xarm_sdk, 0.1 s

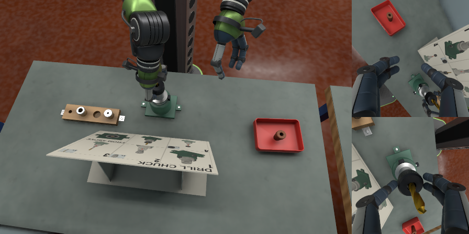R 417 288 160, -21 -6 -98, -95 -21 22, 53, tips 0 -36 146, 12 34 146, -12 34 146. L 318 477 273, 30 32 -90, 94 -25 23, 45, tips 0 32 145, 12 -30 146, -12 -30 146. Base. Camera 681 542 762, -31 -22 -93, -52 85 -3
right.set_servo_cartesian([417.1, 287.5, 159.7, 167.4, -0.4, -77.3])
right.set_gripper_position(358)
right.move_thumb(0.0, -35.9, 145.6)
right.move_index(11.5, 34.1, 146.2)
right.move_middle(-11.5, 34.4, 146.4)
left.set_servo_cartesian([318.2, 476.6, 273.4, 165.9, -22.4, 80.4])
left.set_gripper_position(302)
left.move_thumb(0.0, 31.6, 145.1)
left.move_index(11.5, -30.3, 145.9)
left.move_middle(-11.5, -30.1, 146.3)
base.move(0.0, 0.0, 0.0)

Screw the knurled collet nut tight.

right.set_servo_cartesian([417.9, 288.0, 160.8, 167.7, -0.1, -45.3])
right.set_gripper_position(356)
right.move_thumb(0.0, -35.6, 145.6)
right.move_index(11.5, 34.3, 146.3)
right.move_middle(-11.5, 33.9, 146.4)
left.set_servo_cartesian([318.1, 476.4, 273.5, 165.9, -22.4, 80.4])
left.set_gripper_position(304)
left.move_thumb(0.0, 31.7, 145.0)
left.move_index(11.5, -29.9, 145.8)
base.move(0.1, 0.0, 0.0)
